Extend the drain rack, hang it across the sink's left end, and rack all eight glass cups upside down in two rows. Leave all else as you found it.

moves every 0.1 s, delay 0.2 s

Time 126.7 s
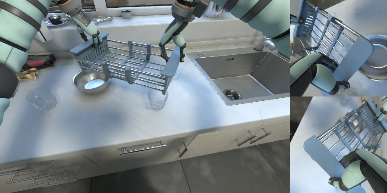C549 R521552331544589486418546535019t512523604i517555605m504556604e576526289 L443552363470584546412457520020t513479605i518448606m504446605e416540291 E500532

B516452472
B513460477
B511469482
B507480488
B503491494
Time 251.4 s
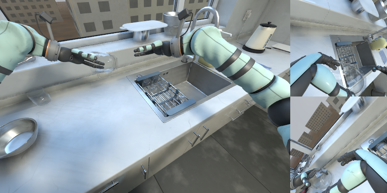C544 R490543349403507475481546587076t513495605i518584605m503584606e588557292 L454551346598517490506427432068t513499605i517419606m503419606e381557273 E500532

L515490491490490492500
L511492493493492494500
L507494495496495496500
L504496497498498498500
hold
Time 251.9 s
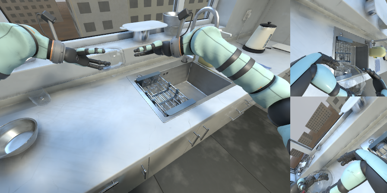C544 R490543349403507475481546587076t513495605i518584605m503584606e588557292 L462547343600502509507415448068t513499605i517419606m504419606e378554271 E500532

hold
hold
R496499497500500501500
R489501496500499501500
R481503494501498501500
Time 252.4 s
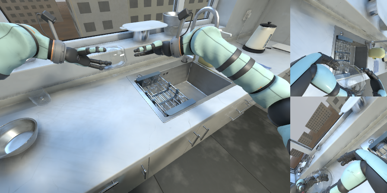C544 R490543349403507476481546587076t513495605i518584605m503584606e588557292 L463546343599501511506414450068t513499605i517419606m504419606e378554271 E500532

R475504493502498501500
R476504493
R481502494t500502500i500498500m500498500
R486500494t500508500i500492500m500493500
R492498496t500511500i500489500m500489500
